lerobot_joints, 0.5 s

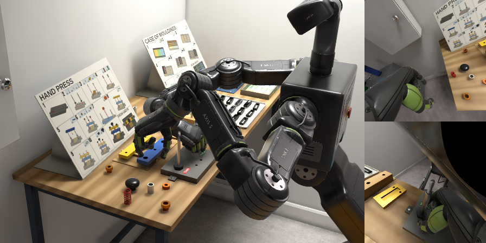R joints 87 -14 -106 48 119 -115 -113, 398 19 39, 3 -42 -91, -100 -9 1, 23, tips 15 20 124, 15 74 125, 7 44 74, -10 41 66, -21 39 60. L joints 122 98 -89 130 79 -94 49, 342 420 231, 0 -1 -100, -94 -34 0, 26, tips 15 -18 124, 15 -75 125, 6 -43 74, -10 -40 66, -22 -39 60. Torso joints 341. Base. Camera -176 1340 828, 39 -81 -43, -90 -44 2
{"right_j1.pos": 86.8, "right_j2.pos": -14.3, "right_j3.pos": -106.5, "right_j4.pos": 48.0, "right_j5.pos": 119.3, "right_j6.pos": -115.2, "right_j7.pos": -113.0, "right_grip.pos": 24, "right_thumb_x.pos": 15.0, "right_thumb_y.pos": 20.4, "right_thumb_z.pos": 124.0, "right_index_x.pos": 14.8, "right_index_y.pos": 73.7, "right_index_z.pos": 125.3, "right_middle_x.pos": 6.6, "right_middle_y.pos": 43.9, "right_middle_z.pos": 73.6, "right_ring_x.pos": -9.9, "right_ring_y.pos": 40.6, "right_ring_z.pos": 66.0, "right_little_x.pos": -21.4, "right_little_y.pos": 39.0, "right_little_z.pos": 59.7, "left_j1.pos": 121.6, "left_j2.pos": 97.7, "left_j3.pos": -88.6, "left_j4.pos": 129.9, "left_j5.pos": 79.1, "left_j6.pos": -94.0, "left_j7.pos": 48.7, "left_grip.pos": 27, "left_thumb_x.pos": 15.2, "left_thumb_y.pos": -18.2, "left_thumb_z.pos": 124.4, "left_index_x.pos": 15.0, "left_index_y.pos": -75.4, "left_index_z.pos": 125.4, "left_middle_x.pos": 6.4, "left_middle_y.pos": -43.4, "left_middle_z.pos": 74.4, "left_ring_x.pos": -9.8, "left_ring_y.pos": -40.2, "left_ring_z.pos": 65.8, "left_little_x.pos": -21.7, "left_little_y.pos": -39.3, "left_little_z.pos": 59.8, "t1.pos": 341.1, "forward.pos": 0.0, "left.pos": 0.0, "turn_left.pos": 0.0}

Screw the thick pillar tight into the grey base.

{"right_j1.pos": 87.5, "right_j2.pos": -14.9, "right_j3.pos": -108.2, "right_j4.pos": 48.8, "right_j5.pos": 119.0, "right_j6.pos": -114.9, "right_j7.pos": -115.3, "right_grip.pos": 24, "right_thumb_x.pos": 14.8, "right_thumb_y.pos": 20.5, "right_thumb_z.pos": 124.0, "right_index_x.pos": 14.7, "right_index_y.pos": 73.4, "right_index_z.pos": 125.3, "right_middle_x.pos": 6.6, "right_middle_y.pos": 44.0, "right_middle_z.pos": 73.8, "right_ring_x.pos": -9.9, "right_ring_y.pos": 40.6, "right_ring_z.pos": 65.4, "right_little_x.pos": -20.7, "right_little_y.pos": 39.6, "right_little_z.pos": 59.1, "left_j1.pos": 121.6, "left_j2.pos": 97.6, "left_j3.pos": -88.6, "left_j4.pos": 129.9, "left_j5.pos": 79.1, "left_j6.pos": -94.0, "left_j7.pos": 48.6, "left_grip.pos": 27, "left_thumb_x.pos": 15.0, "left_thumb_y.pos": -17.6, "left_thumb_z.pos": 124.6, "left_index_x.pos": 15.1, "left_index_y.pos": -75.8, "left_index_z.pos": 125.3, "left_middle_x.pos": 6.4, "left_middle_y.pos": -43.4, "left_middle_z.pos": 74.5, "left_ring_x.pos": -9.9, "left_ring_y.pos": -40.1, "left_ring_z.pos": 65.7, "left_little_x.pos": -21.5, "left_little_y.pos": -39.3, "left_little_z.pos": 59.9, "t1.pos": 340.3, "forward.pos": 0.0, "left.pos": -0.1, "turn_left.pos": 0.0}
